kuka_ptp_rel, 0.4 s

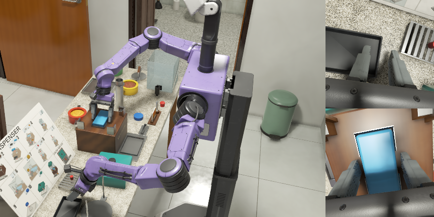R joints 102 12 72 85 89 74 -44, 497 68 150, 0 24 -97, 100 2 1, 71. L joints 116 97 40 115 42 48 27, 478 456 45, 54 4 -84, 8 -100 0, 34. Torso joints 818. Base. Camera -56 1389 1206, 16 -80 -57, -97 -23 5

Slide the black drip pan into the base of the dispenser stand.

R: PTP_REL {A1 4.86, A2 6.94, A3 2.35, A4 6.59, A5 1.96, A6 3.34, A7 -1.40}
L: PTP_REL {A1 -0.37, A2 -1.96, A3 -1.50, A4 -1.31, A5 -0.27, A6 -2.27, A7 2.70}
L: GRIP(0.0)
